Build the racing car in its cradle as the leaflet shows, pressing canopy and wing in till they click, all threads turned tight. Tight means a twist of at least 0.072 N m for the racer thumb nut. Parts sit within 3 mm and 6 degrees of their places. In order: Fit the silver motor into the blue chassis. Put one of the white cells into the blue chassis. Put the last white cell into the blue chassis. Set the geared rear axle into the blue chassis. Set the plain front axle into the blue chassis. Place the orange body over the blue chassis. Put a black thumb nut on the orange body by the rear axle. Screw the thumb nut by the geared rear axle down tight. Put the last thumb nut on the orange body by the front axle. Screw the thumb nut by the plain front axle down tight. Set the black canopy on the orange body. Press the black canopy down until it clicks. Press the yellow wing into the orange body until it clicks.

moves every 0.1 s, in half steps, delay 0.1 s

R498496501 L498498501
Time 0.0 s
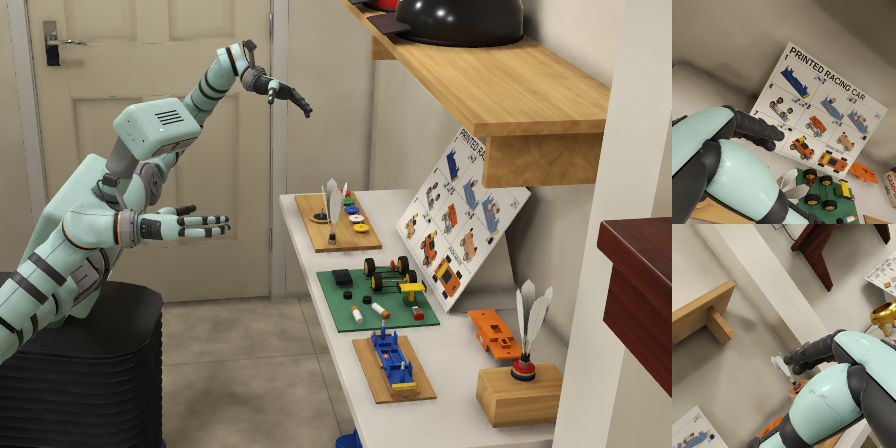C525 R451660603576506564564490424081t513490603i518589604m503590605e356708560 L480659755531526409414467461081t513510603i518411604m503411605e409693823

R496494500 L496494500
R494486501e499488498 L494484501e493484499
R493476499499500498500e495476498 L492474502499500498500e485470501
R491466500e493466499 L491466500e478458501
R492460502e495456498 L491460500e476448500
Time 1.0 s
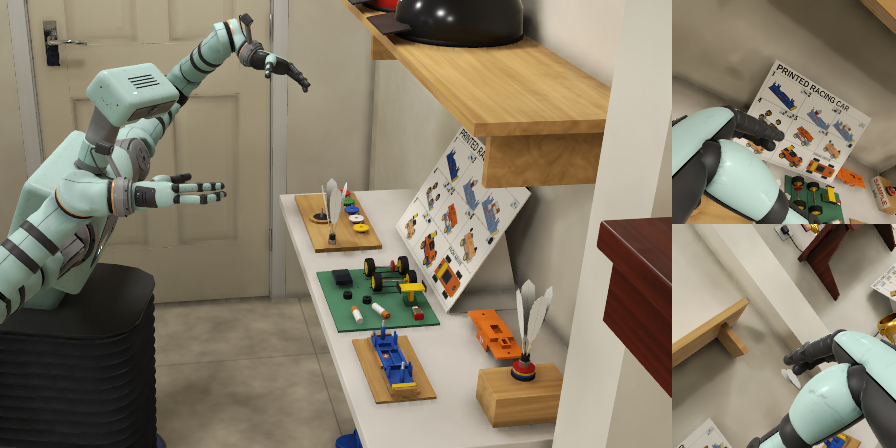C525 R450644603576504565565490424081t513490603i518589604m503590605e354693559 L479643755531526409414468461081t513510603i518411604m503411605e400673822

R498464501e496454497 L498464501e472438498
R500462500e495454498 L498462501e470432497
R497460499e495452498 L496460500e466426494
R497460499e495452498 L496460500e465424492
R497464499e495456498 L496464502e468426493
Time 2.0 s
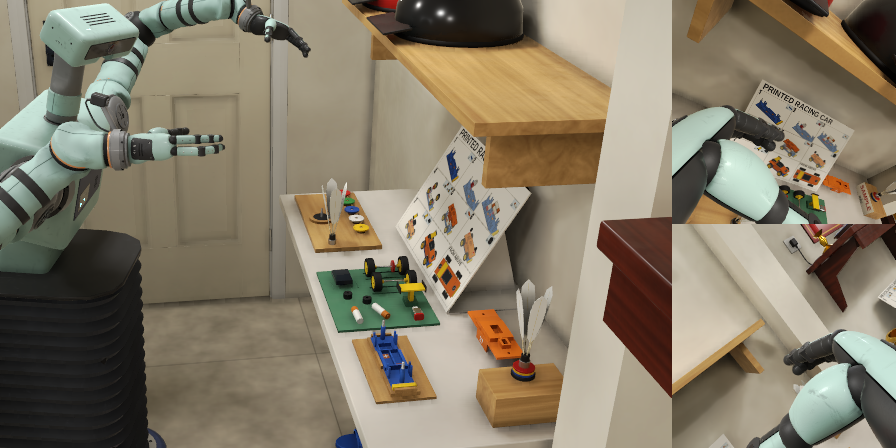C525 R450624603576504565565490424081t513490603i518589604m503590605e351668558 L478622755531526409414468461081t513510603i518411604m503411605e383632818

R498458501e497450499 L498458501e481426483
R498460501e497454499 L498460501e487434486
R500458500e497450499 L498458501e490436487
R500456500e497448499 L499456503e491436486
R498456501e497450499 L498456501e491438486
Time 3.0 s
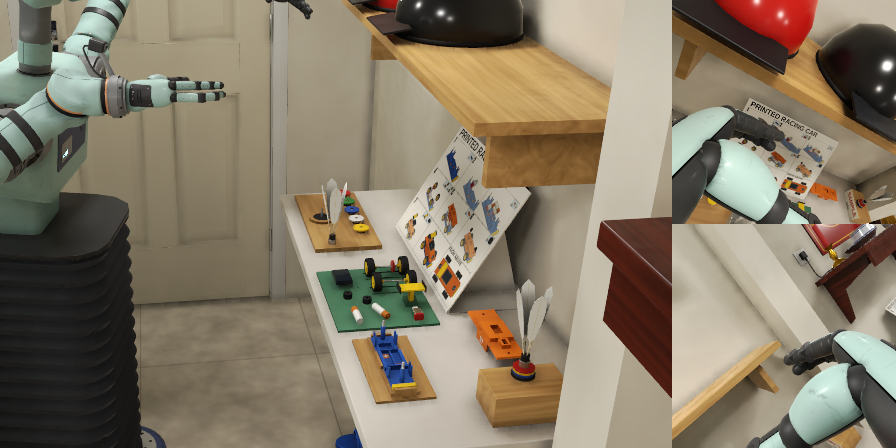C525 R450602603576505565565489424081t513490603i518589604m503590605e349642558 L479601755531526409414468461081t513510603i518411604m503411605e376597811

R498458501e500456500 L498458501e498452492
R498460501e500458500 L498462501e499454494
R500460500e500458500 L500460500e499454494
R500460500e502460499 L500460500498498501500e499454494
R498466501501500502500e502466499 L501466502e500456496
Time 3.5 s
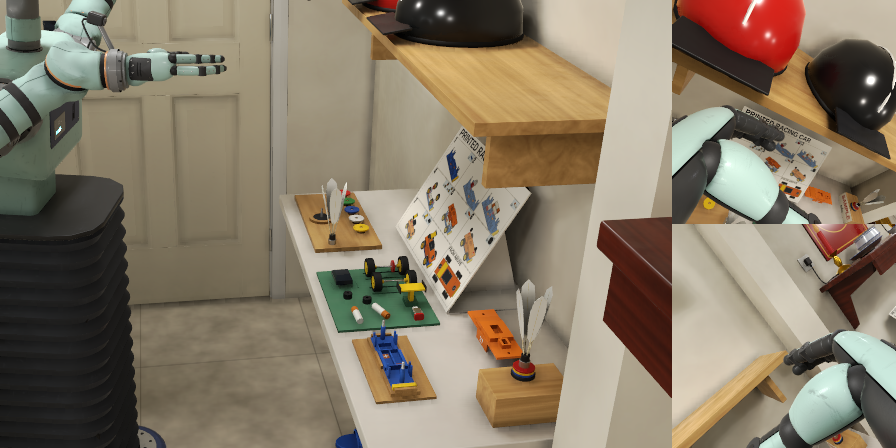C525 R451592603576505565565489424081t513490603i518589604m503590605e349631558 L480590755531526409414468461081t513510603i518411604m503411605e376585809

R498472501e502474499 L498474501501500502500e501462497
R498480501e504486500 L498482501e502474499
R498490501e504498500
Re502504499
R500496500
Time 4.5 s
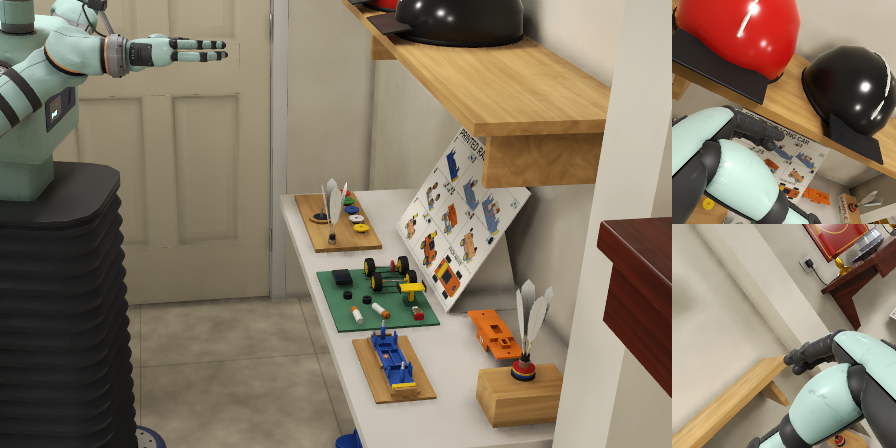C525 R451588603576506564565490424081t513490603i518589604m503590605e350625558 L480586755531526409414467461081t513510603i518411604m503411605e376576808

R494542501470496492500 L485542505e493532528
R492560502457494489500 L481550507e491534528
R492572502450490488500 L479554508
R491578500446486488500 L477554507
R491580500447484490500 L478556506
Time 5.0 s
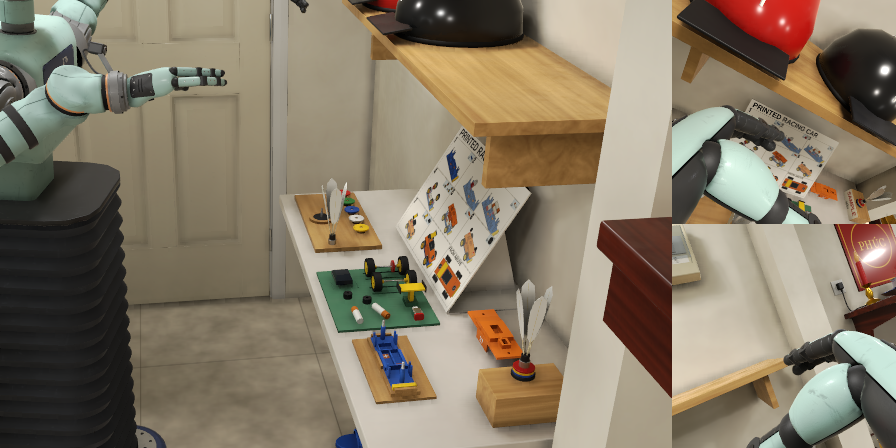C525 R450604603573523564567458438081t513490603i518589604m503590605e344636559 L476600756532526409414467461081t513510603i518411604m503411605e374584814

R491580500448482489500 L478556506
R491582500448478487500 L479556508
R494582501447476490500 L481556507
R494582501449474491500 L481556507
R494582501451472490500 L481556507
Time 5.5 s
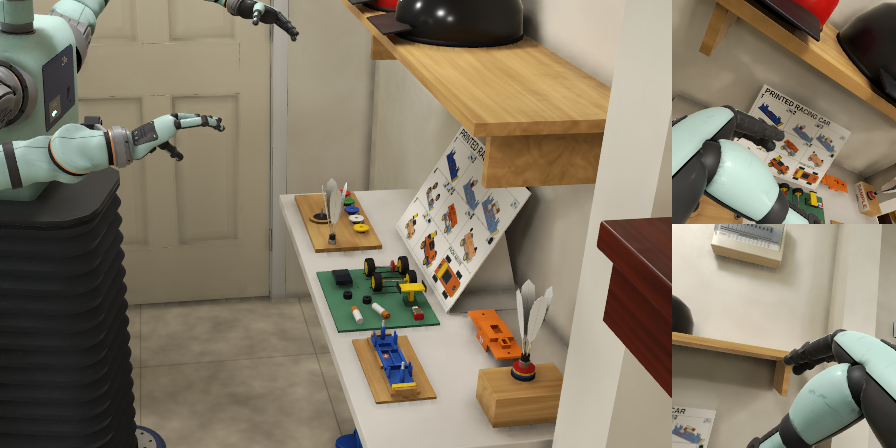C525 R448629602565547559568430481081t513490603i518589604m503590605e335631560 L471617758532526409414467461081t513510603i518411604m503411605e371590819

R494582501452468492500 L481558507
R495582503453466494500e535460495 L481558507
R495584503455464495500 L481556507
R495582503455462495500 L481556507
R496580500458462495500 L480556505
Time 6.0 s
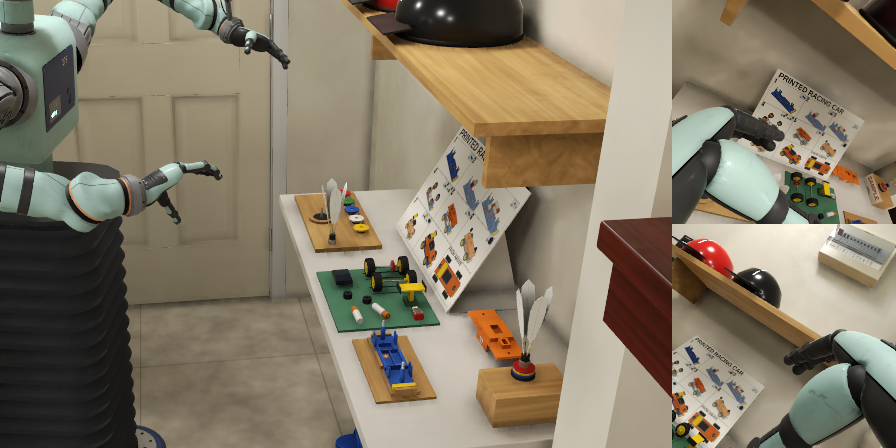C525 R446654603552567552560427534081t513490603i518589604m503590605e342621558 L467633760532526409414467461081t513510603i518411604m503411605e369596822

R495582498459460497500 L480556505e516466482
R493582499462458498500 L479556508500500500500e523456474
R493584499462456500500 L479556508
R494584501463454502500 L481558507
R493582503466452503500 L481556507
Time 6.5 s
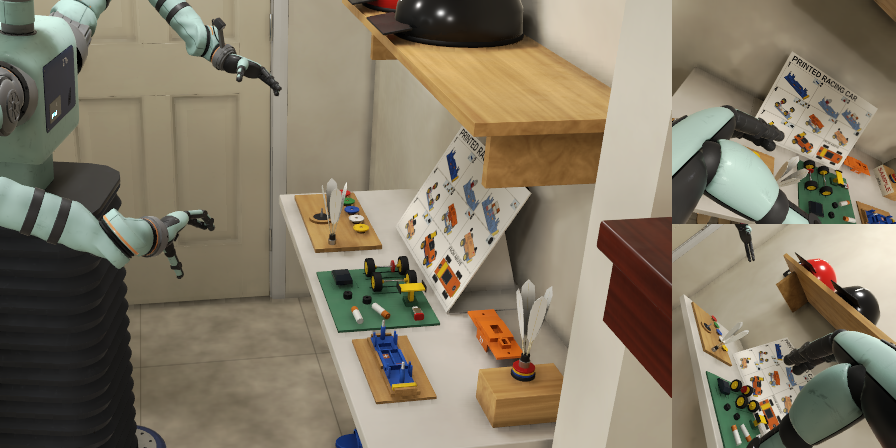C525 R445678602536583542534446577081t513490603i518589604m503590605e356623558 L462650762531526409414467461081t513510603i518411604m503411605e373590818

R493578503469454504500 L481548507
R495572503472456502500 L486538507
R495558503479464503500 L491522504
R496542500484474503500
R497522499490484502500 L496498500
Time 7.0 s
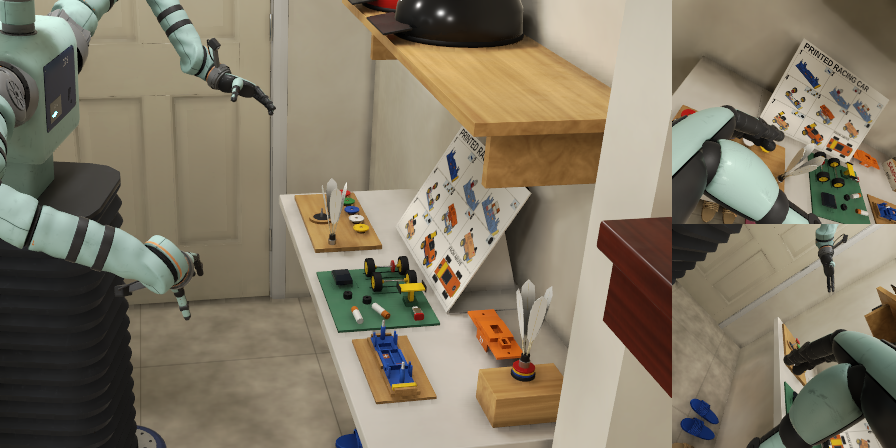C525 R443699602519593532500468595081t513490603i518589604m503590605e371636561 L459661763531526409414467461081t513510603i518411604m503411605e379591816

R498506501
hold
hold
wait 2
L498496501
R496494500 L496494502
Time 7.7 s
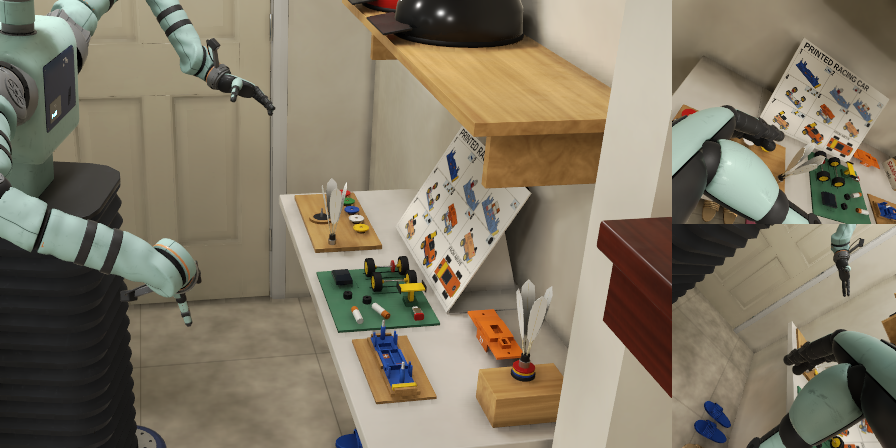C525 R443701602516594530496470595081t513490603i518589604m503590605e374637562 L458661763531526409414467461081t513510603i518411604m503411605e379591816

hold
hold
hold
hold
hold
R503496507501500497500
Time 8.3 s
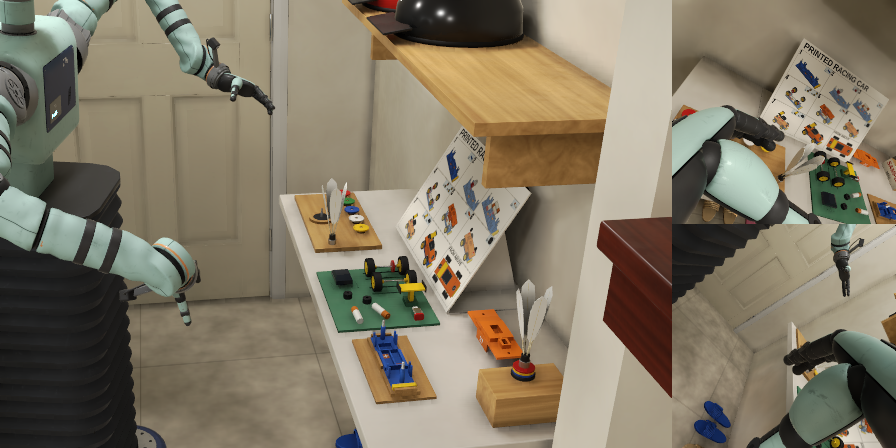C525 R443700602516594530496470595081t513490603i518589604m503590605e374637562 L458661763531526409414467461081t513510603i518411604m503411605e379591817

R516494519506504490500
R530490535515508484500
R544484550522512476500e507530510
R559476560528520471500e506538513
R572470563534530469500e506548517
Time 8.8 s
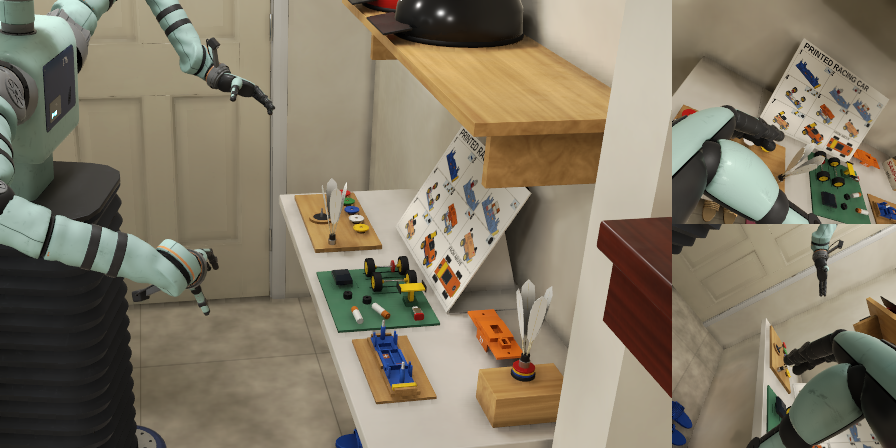C525 R452698611532586540498459591081t513490603i518589604m503590605e375641563 L458661763531526409414467461081t513510603i518411604m503411605e379591817

R580462562537540467500e503560521
R586456550541550470500e501566526
R589460533543560478500e498574534
R587470510541568488500e495580542
R579488480536574501500e490578545
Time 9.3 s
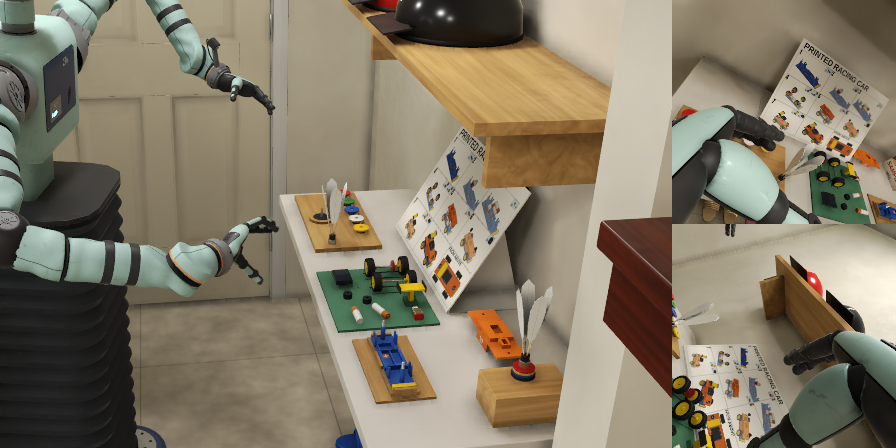C525 R477688624569558543520428566081t513490603i518589604m503590605e376657569 L458661763531526409414467461081t513510603i518411604m503411605e379591817

R568508448525578515500e487570544
R555526414511576528500
R535542395496566539500e495540531
R511552393488552550500e499530527
R483562413486532560500e500526524
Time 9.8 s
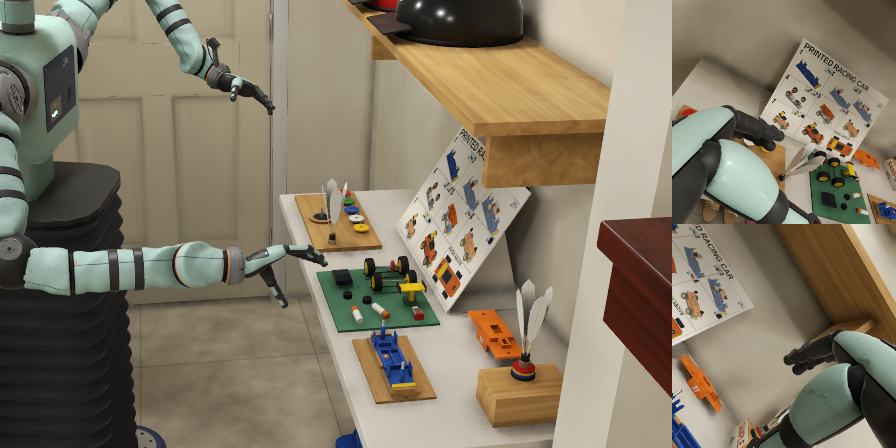C525 R492694603569572501569433529081t513490603i518589604m503590605e375671579 L458661763531526409414466461081t513510603i518411604m503411605e379591817

R459562442490510564500e500524524
R441554473497490563500e502522523
R430540498502470556500e503518521
R425524515506454546500e504514518
R423508525512444534500e503512516
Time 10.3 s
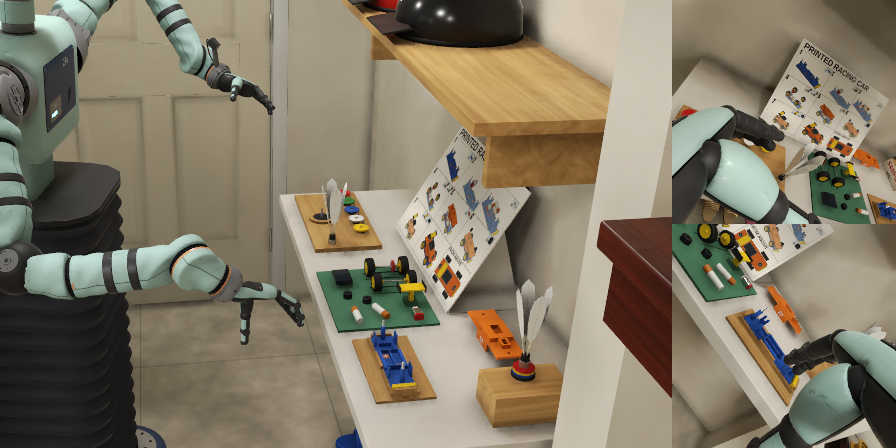C525 R477710593522597499590480538081t513490603i518589604m503590605e375677584 L458661763531526409414467461081t513510603i518411604m503411605e379591817

R425494529514438520500e505510515
R432484525515434508500e504510514
R439478520514436498500e506508513
R447478514513442490500e505508511
R455478508512448483500e504506509
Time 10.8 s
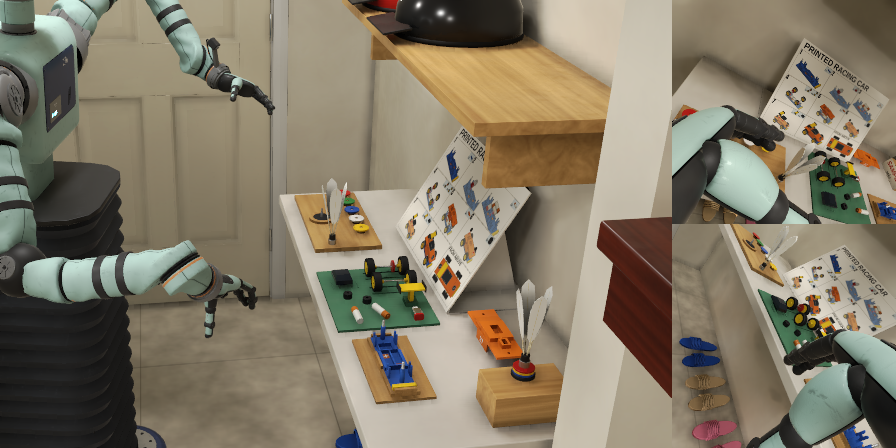C525 R459708601508598518557480580081t513490603i518589604m503590605e375681588 L458661763531526409414467461081t513510603i518411604m503411605e379591817

R462480505511456481500e503504507
R472484502508464483500e505502506
R480488500505474487500e504502505
R487492500504484489500e503500501
R493494499502492495500
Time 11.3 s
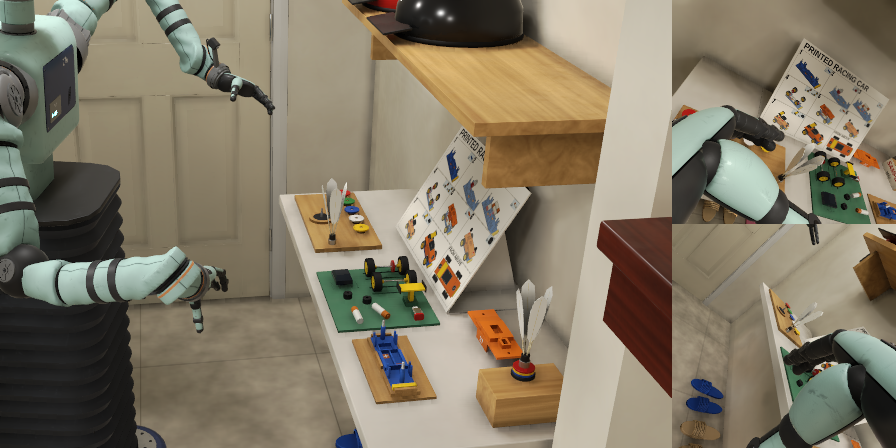C525 R451704602516594529524468592081t513490603i518589604m503590605e375682591 L458661763531526409414467461081t513510603i518411604m503411605e379591817

R496496500
hold
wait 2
B502498503
B507492512
B514485524
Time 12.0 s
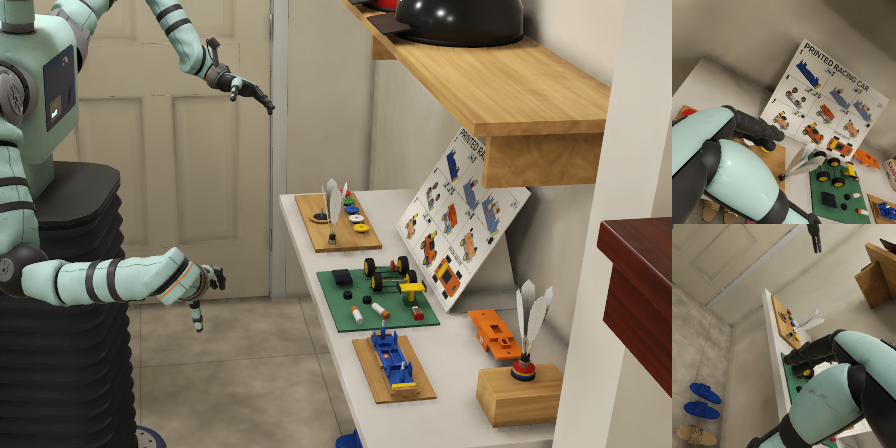C525 R451703602516594530521467592081t513490603i518589604m503590605e375682590 L458661763531526409414467461081t513510603i518411604m503411605e379591816

B521477537
B528470548
B535465558
B540461565
B543457571
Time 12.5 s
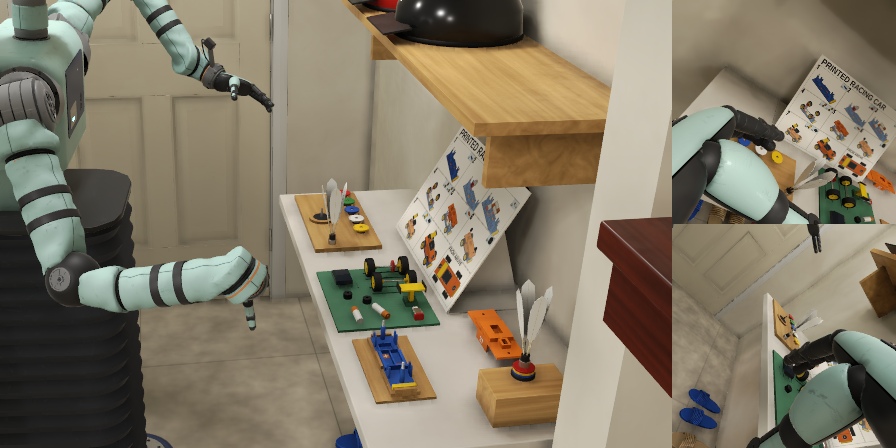C525 R476703605512594532506467594081t513490603i518589604m503590605e404682582 L458660766545526415421467448081t513510603i518411604m503411605e373590806

B545456574
B545456575
B544456573
B542458569
B538462563
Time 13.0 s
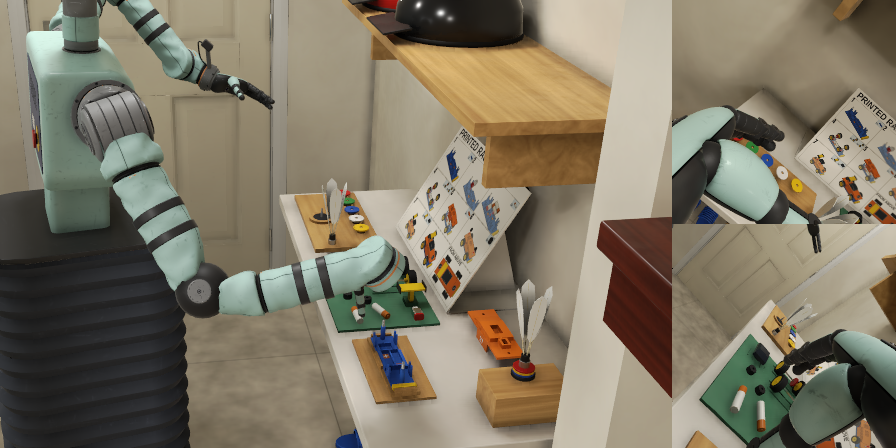C525 R521704621502594534480467592081t513490603i518589604m503590605e457682579 L460661770567526430439467429081t513510603i518411604m503411605e365591785

B532467554
B526473544
B519480533
B512488520
B505495508
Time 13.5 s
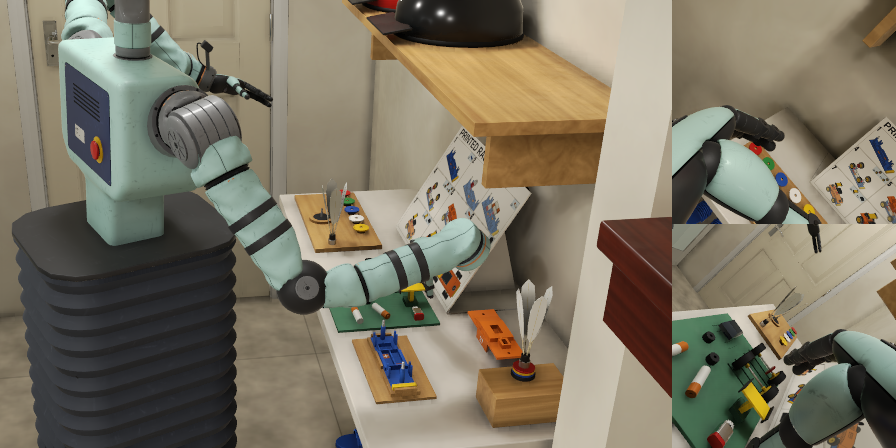C525 R549704639495594534463467587081t513490603i518589604m503590605e493682585 L460661773579526444453466418081t513510603i518411604m503411605e363591770

hold
hold
hold
hold
hold
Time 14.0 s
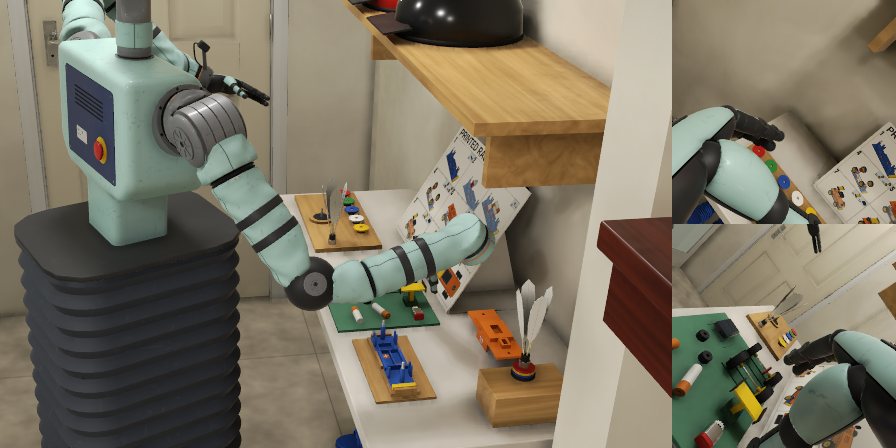C525 R550703641496594534462467586081t513490603i518589604m503590605e496682586 L459661774580526446454467417081t513510603i518411604m503411605e364591769

hold
hold
hold
hold
Ri499500500m500493500
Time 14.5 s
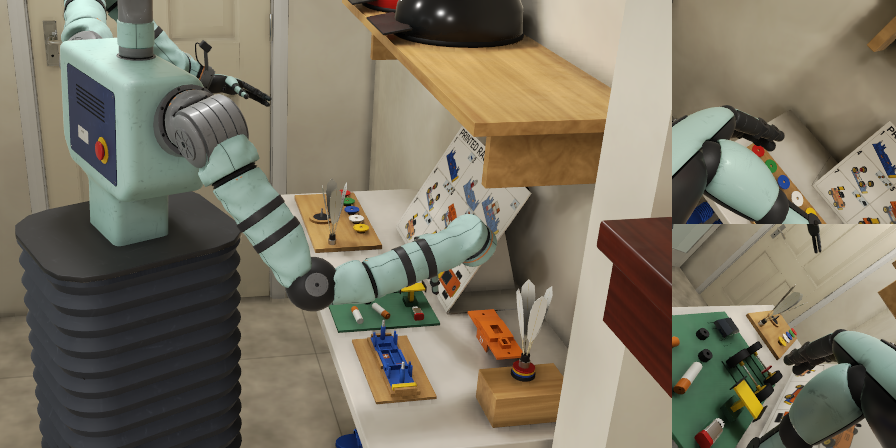C525 R550704641495594534462467586081t513490603i518589604m503590605e496682586 L460661774580526445454467417081t513510603i518411604m503411605e364591769

Ri497500500m500474495
Ri496500500m501455478
Ri496500500m502457461
Ri498500500m500475465
Rm500492482
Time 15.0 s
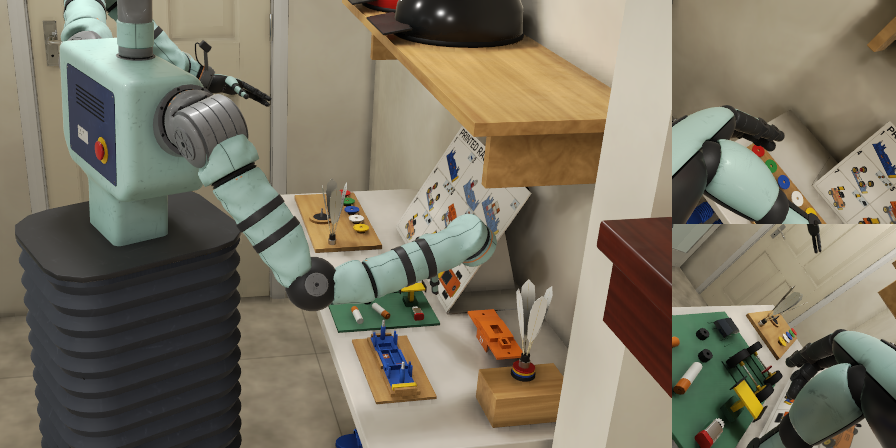C525 R550704641495594534462467586065t513490603i514589604m504545584e496682586 L460661774580526445454466418081t513510603i518411604m503411605e364591769

Rm501498494
Rm501499496
R500498500500498500500t500503501i500497501
R499500503500488496500t500509501i499491501m500500498
R500504504500478491500t500511501i500489501
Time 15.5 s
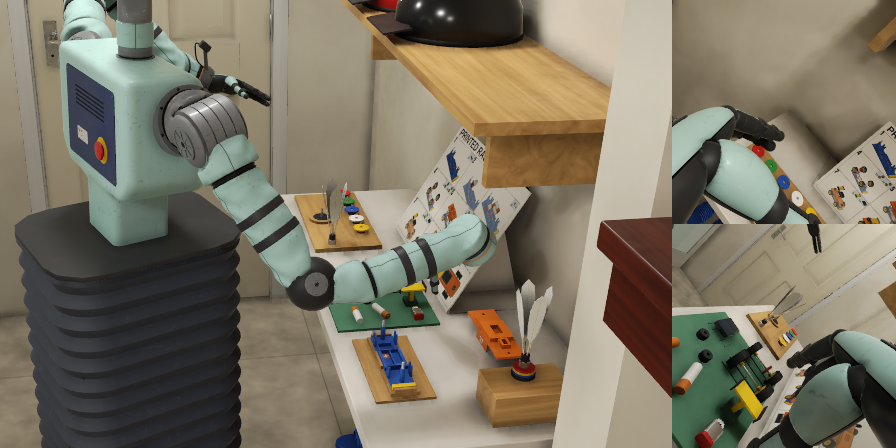C525 R550704641495594534461467586060t513490603i513588604m505536563e497682586 L459661774580526445454467417081t513510603i518411604m503411605e364591769

R501506506503466488500t500512500i500488500
R500508509502458486500t500511500i500488500
R502508510503452483500t500512500i500487500
R503510512502448481500t500514500i500488500
R502510513502448481500t500507500i500495500
